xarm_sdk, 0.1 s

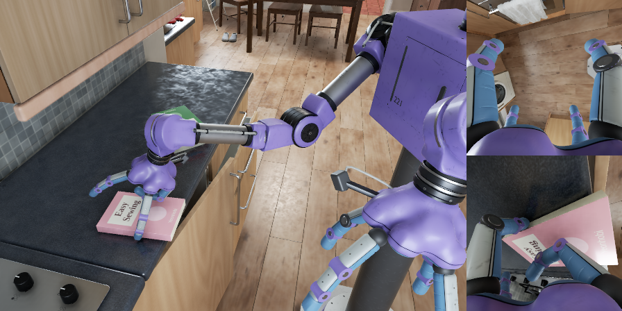R 809 -115 21, 34 -6 -94, 16 99 0, 139, tips 0 -54 179, -26 0 113, 1 104 177, -139 0 161. L 461 412 273, 30 11 -95, 14 -99 -7, 195, tips 0 110 179, 110 0 179, 0 -110 179, -110 0 179. Camera 729 654 740, -19 -78 -59, -97 23 0
right.set_servo_cartesian([808.8, -114.6, 20.8, -179.9, 19.9, 170.6])
right.set_gripper_position(602)
right.move_thumb(0.0, -54.0, 179.2)
right.move_index(-25.8, 0.0, 113.4)
right.move_middle(0.8, 104.1, 176.6)
right.move_ring(-139.3, 0.0, 160.9)
left.set_servo_cartesian([460.9, 411.5, 273.0, -175.8, -18.3, 6.6])
left.set_gripper_position(850)
left.move_thumb(0.0, 109.8, 178.8)
left.move_index(109.9, 0.0, 178.8)
left.move_middle(0.0, -109.9, 178.8)
left.move_ring(-109.9, 0.0, 178.8)

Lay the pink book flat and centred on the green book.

right.set_servo_cartesian([796.1, -146.5, 21.7, -179.9, 19.8, 170.5])
right.set_gripper_position(539)
right.move_thumb(0.0, -27.5, 170.0)
right.move_index(-25.6, 0.0, 112.8)
right.move_middle(0.0, 69.0, 181.0)
right.move_ring(-141.1, 0.0, 159.5)
left.set_servo_cartesian([460.6, 411.5, 273.0, -175.7, -18.3, 6.6])
